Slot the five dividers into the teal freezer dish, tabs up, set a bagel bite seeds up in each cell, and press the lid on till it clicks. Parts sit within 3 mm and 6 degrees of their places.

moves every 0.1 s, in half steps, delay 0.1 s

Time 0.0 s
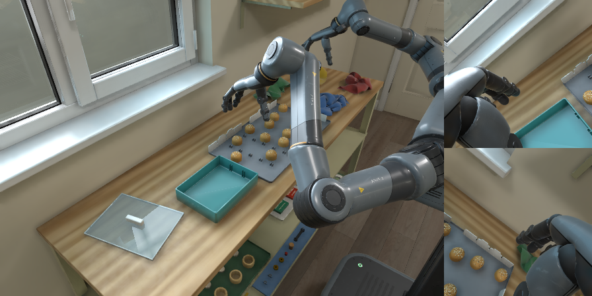C536 R591616560500600500422500563096t517487622i529606624m506607625r482607621e693607554 L517615455500600500578500438096t517513622i529394623m506393625r482393621e549619366

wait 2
Lr501511502
Lr504542495
Lr505563468
Lr504553450
Lr501525456
hold
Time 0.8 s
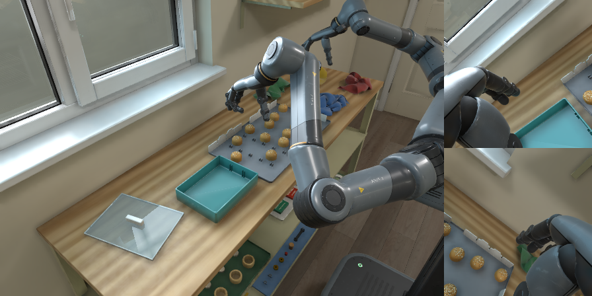C536 R591616560500600500422500563096t517487622i529606624m506607625r482607621e693607554 L517615455500600500578500438096t517513622i529394623m506393625r487456593e549619366

Lr500501493
Lr500500495
Lr500499496
Rr501490501
Rr504458495
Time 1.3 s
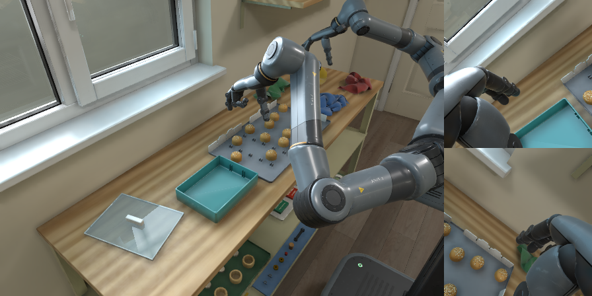C536 R591616560500600500422500563096t517487622i529606624m506607625r482607621e693607554 L517615455500600500578500438096t517513622i529394623m506393625r487460567e549619366

Rr505437468
Rr504448448
Rr501475453
hold
Rr500500492
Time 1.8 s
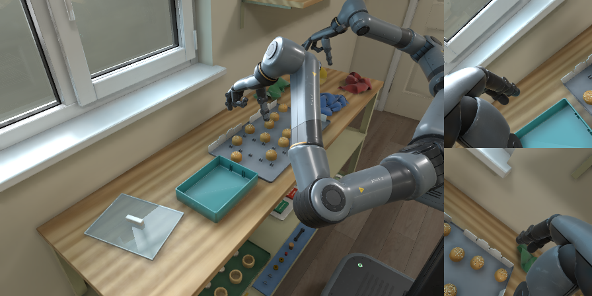C536 R591616560500600500422500563096t517487622i529606624m506607625r487540571e693607554 L517615455500600500578500438096t517513622i529394623m506393625r487460567e549619366

Lm500501500
R500498500t500506502i499494501m500494500 L500498500t500494502i499506501m500506500
R500496500t500511502i499489501m500488500 L500496500t500489502i499511501m500512500
R500496500t500512502i499489501m500488500 L500496500t500488502i499511501m500512500
Rt500512500i499488500m500488500 Lt500488500i499512500m500512500
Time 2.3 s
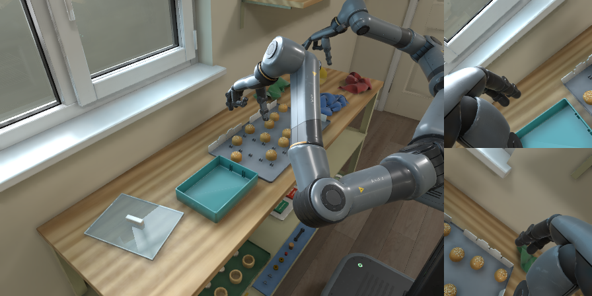C536 R591616560500600500422500563092t517492623i528599625m506601625r487540567e692606554 L517614455500600500578500438092t517508623i528401625m506399625r487460567e549619366

Rt500510500i499488500m500488500 Lt500490499i499512500m500512500
Rt500509500i499489500m500488500 Lt500491499i499511500m500512500
Rt500511500i499489500m500488500 Lt500489500i499511500m500512500
Rt500510500i499489500m500488500 Lt500487500i499511500m500512500
Rt500509500i499488500m500488500 Lt500488500i499512500m500512500
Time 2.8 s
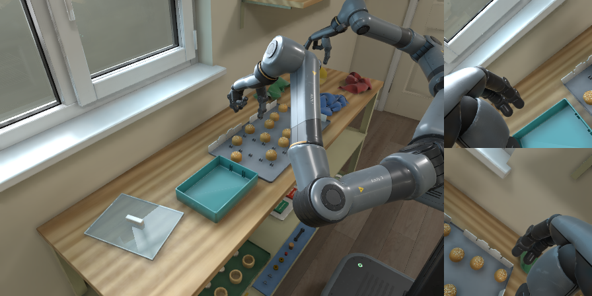C536 R591615560500600500422500563057t517509624i527582625m506582625r487540567e692606554 L517614455500600500578500438057t517491623i527418625m506418625r487460567e549619366

Rt500509500i499488500m500488500 Lt500490500i499505500m500505500
Rt500509500i499488500m500488500 Lt500497500i500505500m500505500 B499500502
Rt500510500i499494500m500495500 Lt500496499i500504499m500503499r500500499 B496500509
Rt500511500i500495500m500495500 Lt500502500i500502500m500501500 B489500523
Rt500506499i500495499m500496499r500500499 L502498496t499500500i500501500m500501500 B482499539
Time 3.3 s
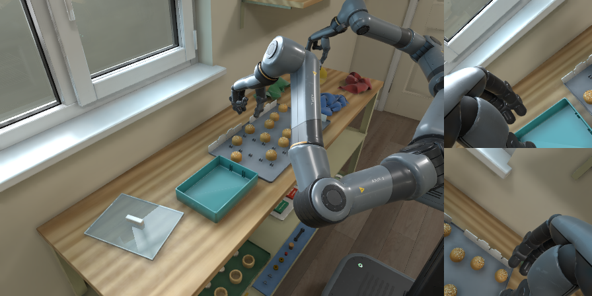C536 R590616560500600499422500562025t517523624i525564625m506565625r487540567e692606554 L517614454500600500579500438032t517479623i526430625m506430625r487460567e549619365

R502496492t500501500i500498500m500499500r500500499 L503496491t500489498i500506499m500506499r500500499 B476499553
R501494490t500502500m500499500r500501500 Lt500497500i500500499m500501500r500500501 B472498562
Rr500500501 L502500495i500498500m500499500r500500501 B468498568
R500500500i500501500 Li500496501 B466498573
B465498574
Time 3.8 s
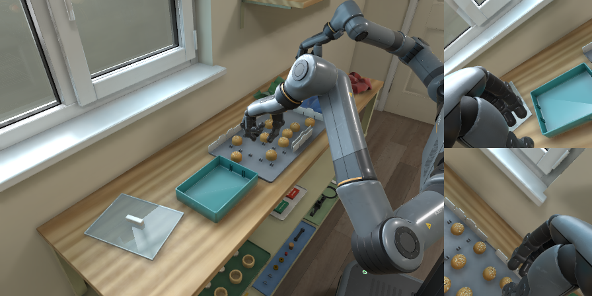C536 R576615534500600500411500546016t517530624i525562625m506562625r487541567e677606549 L525614416500600500589500455026t517474623i525432624m506432624r487460567e575618336

B465497574
B467498570
B470498562
B475498551
B480499541
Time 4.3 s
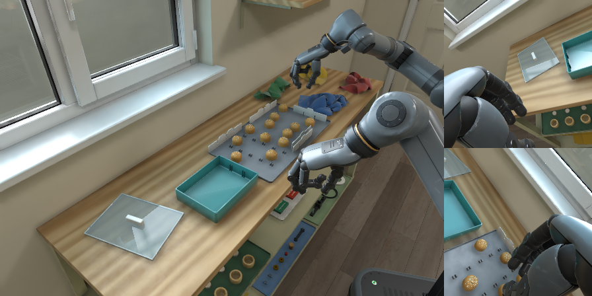C536 R567615497500600500402500521015t517531624i525562625m506562625r487540567e660606538 L549614370500600500598500480029t517476623i526430625m506430624r487460567e617619306

R498502504 L496500504 B487499527
R498502504 B494499513
R498502506 L496502506 B500500507
B507500512
B513500526
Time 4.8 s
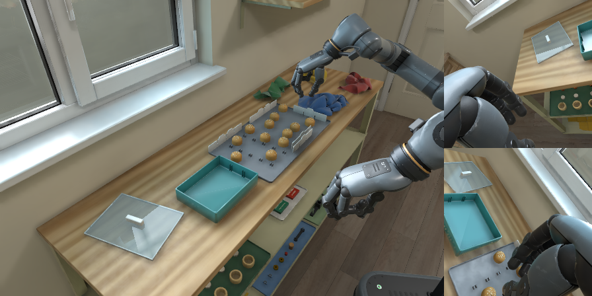C536 R565615485500600500401500512015t517531624i525562625m506562625r487540567e654606534 L559614357500600500599500489029t517476623i526430625m506430624r487460567e633619299

R496500494 L496500496 B519500541
L496502492 B524501554
R496500494 B529501563
L500502496 B533502570
B536502574
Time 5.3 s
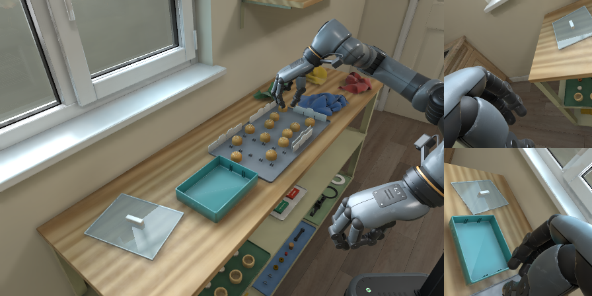C536 R542615461500600500400500495015t517531624i525562625m506562625r487540567e617606523 L558614334500600500600500506029t517476623i526430625m506430624r487460567e642619288

B538503579
R499500496 B539503581
B539503581
B538503577
B535503573
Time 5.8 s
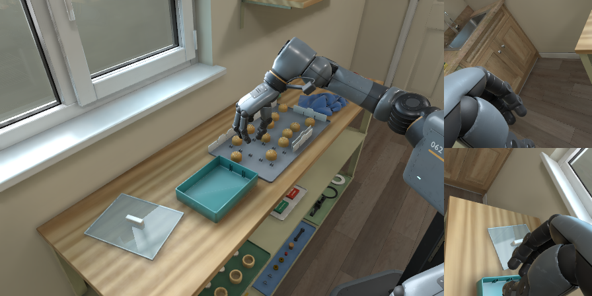C536 R514615414500600500406500467015t517531624i525562625m506562625r487540567e568607494 L565614296500600500594500534029t517476623i526430625m506430624r487460567e660618276

B532503566
R504498502 B528502557
B524502545
R501498506 L501498503 B518501535
L499498504 B512501523
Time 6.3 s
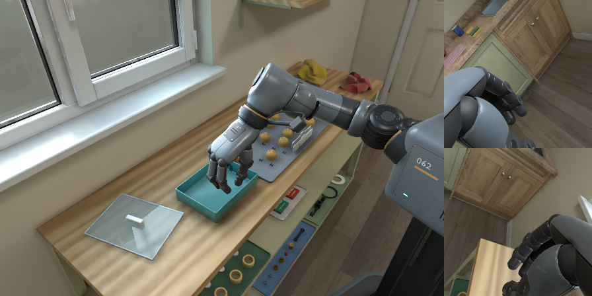C536 R503615373500600500415500447015t517531624i525562625m506562625r487540567e540606466 L579614269500600500584500554029t517476623i526430625m506430624r487460567e674619271

R502498507 B506501511
L501498506 B503501500
B502501490
B504501482
B506501473
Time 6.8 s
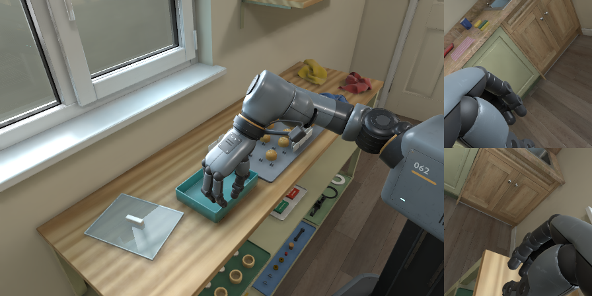C536 R501615369500600500416500445015t517531624i525562625m506562625r487540567e538606464 L579614267500600500583500556029t517476623i526430625m506430624r487460567e673619270

R496502502 L496500499 B509500465
B511500457
B512500451
R501500503 L498500503 B514500444
B516500437
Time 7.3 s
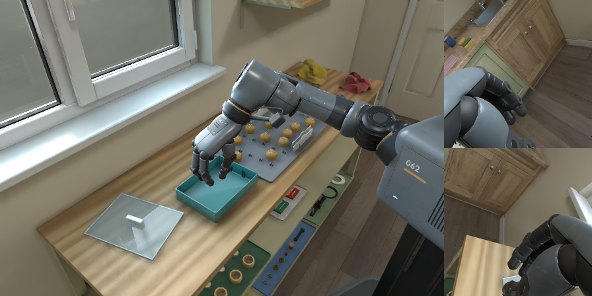C536 R494615387500600500410500456015t517531624i525562625m506562625r487540567e543606476 L558614275500600500590500545029t517476623i526430625m506430624r487460567e652619266

B517499431
B519499425
B520499420
R499500502 B521499417
L499500502 B521499414
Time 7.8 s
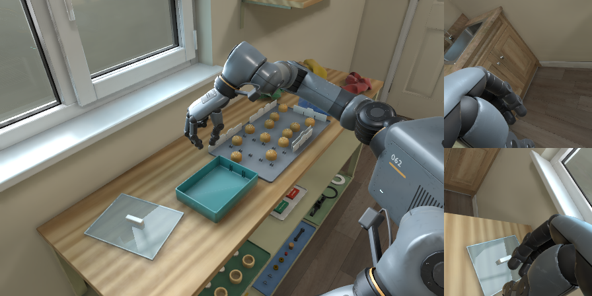C536 R487615426500600500402500482015t517531624i525562625m506562625r487540567e561606500 L518614301500600500598500518029t517476623i526430625m506430624r487460567e601619267

R502500502 B522498412
B522498410
B523498410
B522498412
B522498413
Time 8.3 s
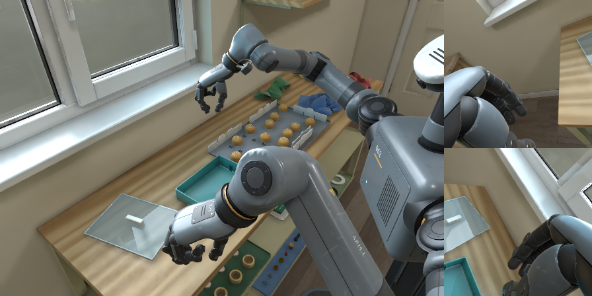C536 R492615466500600500401500511015t517531624i525562625m506562625r487540567e581606516 L486614338500600500600500490029t517476623i526430625m506430624r487460567e561619280

L502498500 B521498415
B521498419
B520498423
B519498429
B517498435
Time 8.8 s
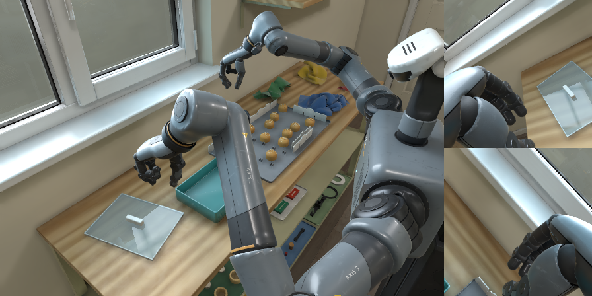C536 R508615506500600499408500540015t517531624i525562625m506562625r487540567e608606527 L465614385500600500592500461029t517476623i526430625m506430624r487460567e519619308

B515499441
R501498497 L501498497 B513499448
B512499455
R499498498 L501500497 B510499462
B508499470
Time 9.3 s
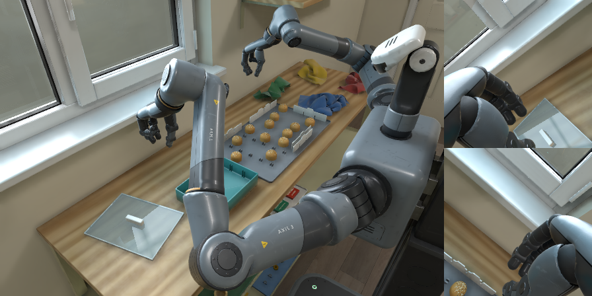C536 R528615532500600500420500559015t517531624i525562625m506562625r487540567e631606529 L459614424500600500581500441029t517476623i526430625m506430624r487460567e493619338

R499500498 L501500497 B506499478
B504499486
R498498497 L499500496
L499500496
hold
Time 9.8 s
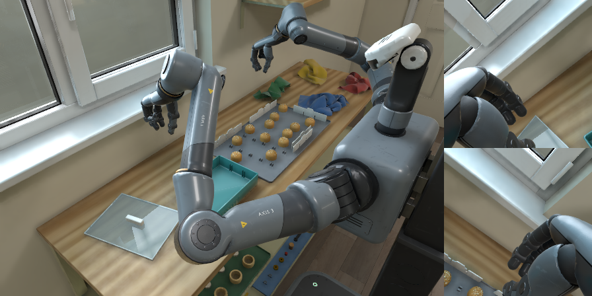C536 R534615538500600499423500564015t517531624i525562625m506562625r487540567e636606529 L459614434500600500577500437029t517476623i526430625m506430624r487460567e489619344

R502500499
hold
hold
hold
hold
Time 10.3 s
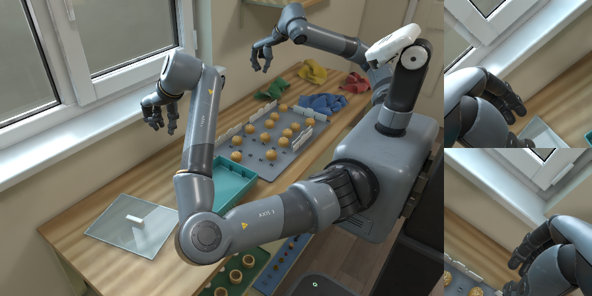C536 R534615537500600500423500564015t517531624i525562625m506562625r487540567e635606529 L458614433500600500577500437029t517476623i526430625m506430624r487460567e489619344

R500498500 L500498500 B500500500
R500490500e500490500 L500490500e500490500
R500478500e500476500 L500478500e500476500
R502464499e500464500 L502464499e502464499
R502456499e500458500 L502454499e498458501
R500446500e497454500 L500446500e498452504
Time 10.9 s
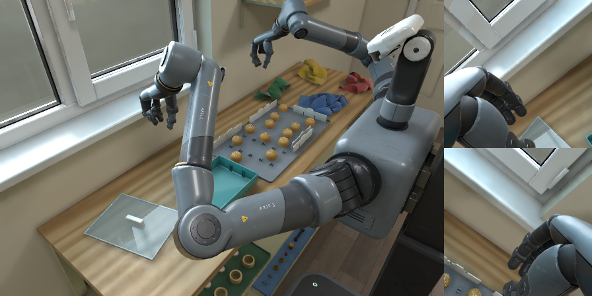C536 R534608537500600500423500564015t517531624i525562625m506562625r487540567e635600529 L459607433500600500577500437029t517476623i526430625m506430624r487460567e489612344

R500450500e496458501 L500452500e498456504
R500456500e498458501 L500456500e498458501
R500454500e500454500 L500454500e500456500
R500454500e500454500 L500454500e500454500
R502456499e500456500 L502456499e500456500
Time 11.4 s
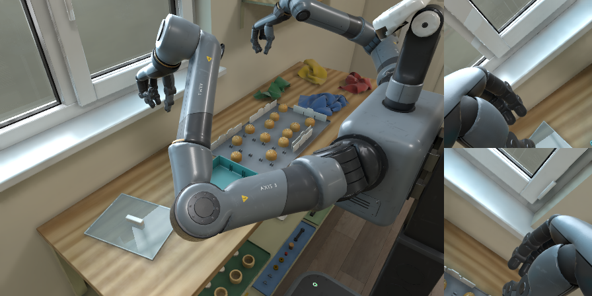C536 R534595537500600500423500564015t517531624i525562625m506562625r487540567e635588529 L458594433500600500577500437029t517476623i526430625m506430624r487460567e489599345

R500458500e502456499 L500458500e502456499
R501464502e502464499 L500464500e499462498
R501466502e500468500 L500468500e500468500
R500466500e498466501 L500464500e500468500
R500460500e500460500 L500460500e500460500
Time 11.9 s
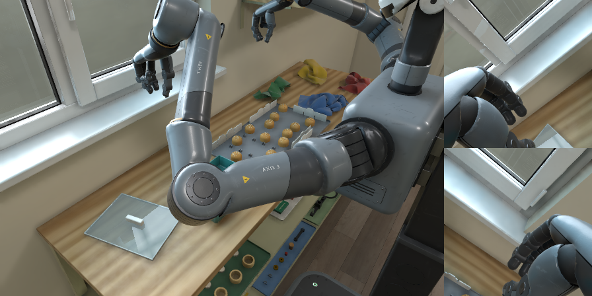C536 R534585537500600500423500564015t517531624i525562625m506562625r487540567e635578529 L458584433500600500577500437029t517476623i526430625m506430624r487460567e489589345

R500460500e500460500 L502460499e500460500
R502462499e500462500 L502462499e500462500
R500462500e500460500 L500462500e500462500
R500466500e503460500 L500466500e500460497
R500474500e504464499 L500474500e503466493
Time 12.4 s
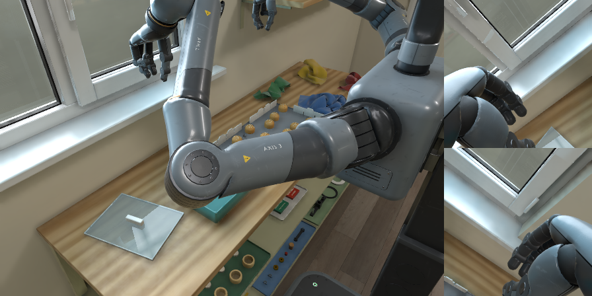C536 R534575537500600500423500564015t517531624i525562625m506562625r487540567e635567529 L459574433500600500577500437029t517476623i526430625m506430624r487460567e489579344

L500486500
R502496499
hold
hold
hold
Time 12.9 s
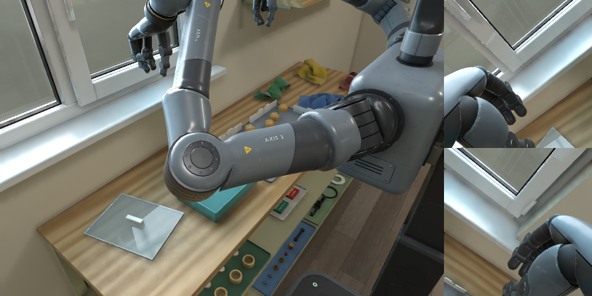C536 R534573537500600500423500564015t517531624i525562625m506562625r487540567e636564529 L458572433500600500577500437029t517476623i526430625m506430624r487460567e489577344

hold
E493510
E479530
E467547
E468546
hold
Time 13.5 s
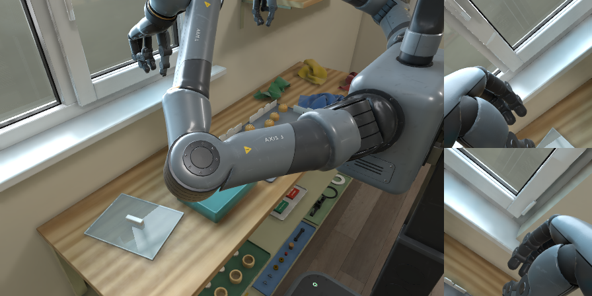C536 R534573537500600500423500564015t517531624i525562625m506562625r487540567e635564529 L458572433500600500577500437029t517476623i526430625m506430624r487460567e489576344

hold
hold
hold
hold
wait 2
R490522498 L498520483
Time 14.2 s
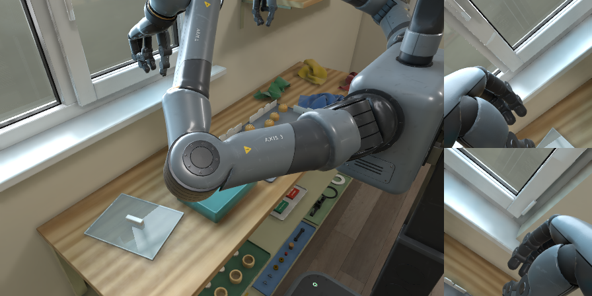C536 R534573537500600500423500564015t517531624i525562625m506562625r487540567e635564529 L458572433500600500577500437029t517476623i526430625m506430624r487460567e489576344

R480550497 L492542463
R470574492 L487562446
R463586491 L486572436
R459596492500498500500e489522505 L486580430e547556436
R461600493e480538505 L486584430
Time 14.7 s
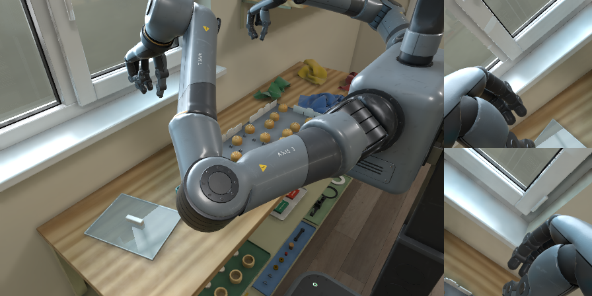C536 R527590536500600499423501564015t517531624i525562625m506562625r487540567e632571531 L456586421499600500577501437029t517476623i526430625m506430624r487460567e499585328

R462602495e476550506 L485586429
R461604493 L485586429
R461600493501498501500 L485584429
R461600493 L486586427
R461600493 L486586427
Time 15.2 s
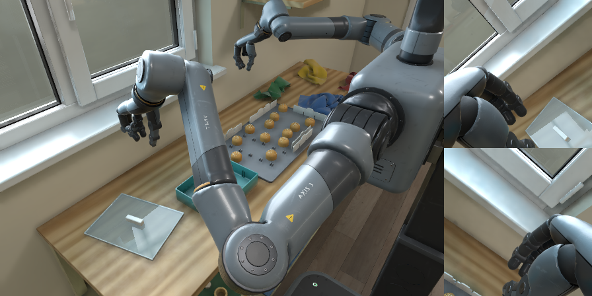C536 R516617534500600499422501563015t517531624i525562625m506562625r487540567e625584531 L452608402500600501577501436029t517476623i526430625m506430624r487460567e515605318

R461602493 L486584430
R461600493e466546491 L485584432
R461602493501498501500e464544488 L485584429
R461600493e461544485 L486584430
R461600493 L486582430
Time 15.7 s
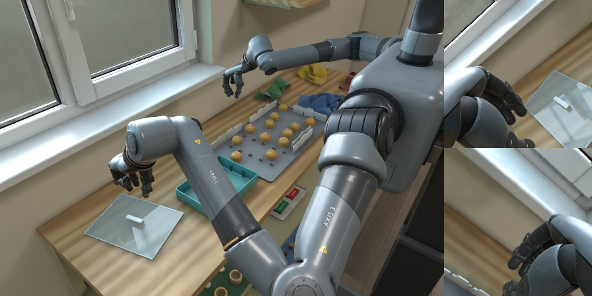C536 R506642533500600500422500562015t517531624i525562625m506562625r487540567e617595529 L449629385500600500577500436029t517476623i526430625m506430624r487460567e529615313

R462596495 L488580432
R465592495500498500500 L488576435
R469580496 L489568445
R475568497501500501500 L491558453
R482552498 L492544463
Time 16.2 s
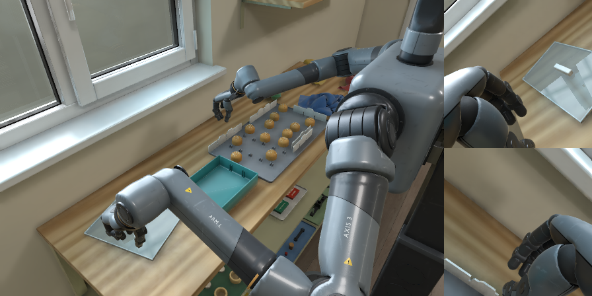C536 R497666531501600499421501561015t517531624i525562625m506562625r487540567e606606523 L445650368500600500577500436029t517476623i526430625m506430624r487460567e541620311

R489540500 L495532472
R496522501 L498516486
L499504496
hold
hold
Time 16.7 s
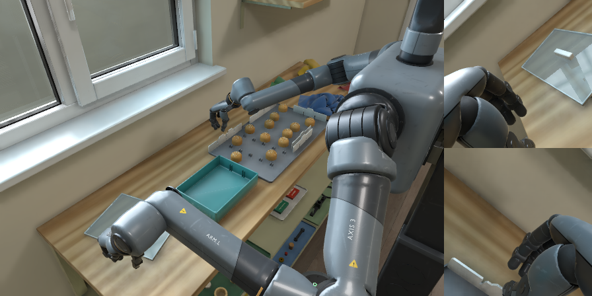C536 R494676530500600500421500562015t517531624i525562625m506562625r487540567e603611519 L444657361500600500577500436029t517476623i526430625m506430624r487460567e543621311

hold
R504514504
R508532506500502500500e503506497
R508542506500504500500
R504540504
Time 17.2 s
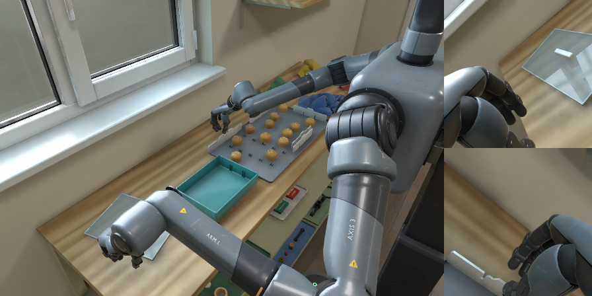C536 R495681532500600500422500563015t517531624i525562625m506562625r487540567e603612519 L444657362500600500577500436029t517476623i526430625m506430624r487460567e543621311

R503538500
R503530500
R501516499
R500506500
hold
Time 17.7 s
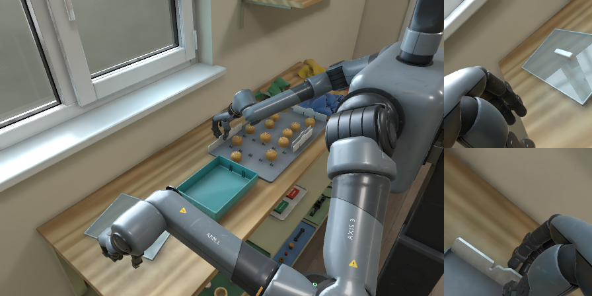C536 R495687532500600500422500563015t517531624i525562625m506562625r487540567e603615517 L444657362500600500577500436029t517476623i526430625m506430624r487460567e543621311

hold
Rt500504500i500496500m500497500
Rt500506500i499494500m500495500
Rt500506500m500495500
Rt500506500i499494500m500495500
Rt500506500i499494500m500495500
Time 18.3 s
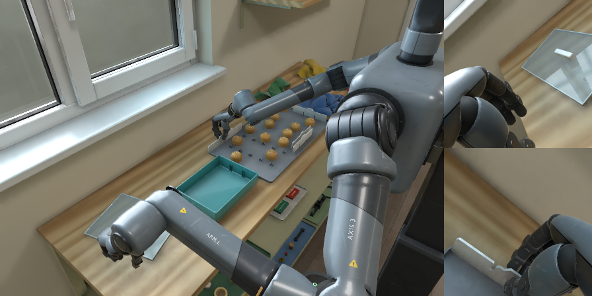C536 R495687532500600500422500563004t517536624i524557625m506557625r487540567e602615517 L444657362500600500577500436029t517476623i526430625m506430624r487460567e543621311

Rt500505500m500495500
Rt500505498i500497499m500498499r500500499
Rt501513495i500494497m500496497r500500497
Rt502520491i499491495m500493495
Rt503520491i499490495m500492495r500500497
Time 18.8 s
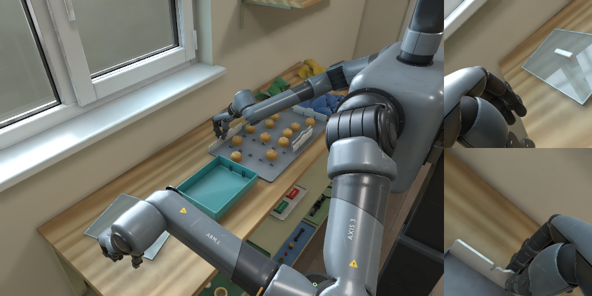C536 R495687532500600500422500563000t517539624i524554625m506555625r487540565e602615517 L444657362500600500577500436029t517476623i526430625m506430624r487460567e543621311

R500496500i499489495m500490495r500500497
R500482500t503519493i499488496r500500497
R500462500r500500497
R499440499m500491496r500500497
R497428491
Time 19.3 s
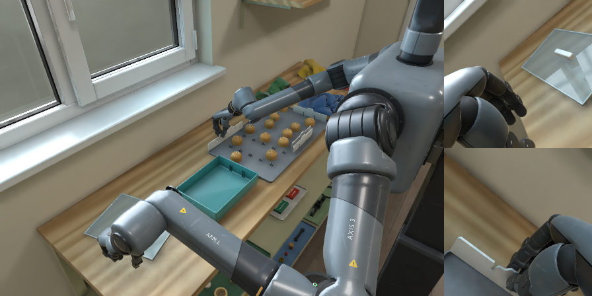C536 R495684532500600500422500563000t517540623i524554625m506554624r487540561e603614518 L444657362500600500577500436029t517476623i526430625m506430624r487460567e543621311

R494434462r500501497e501476513
R489452428500498503500e493488504
R483470406e485504493
R483488398500498503500r500501499e476516484
R483498398500498503500e474520478
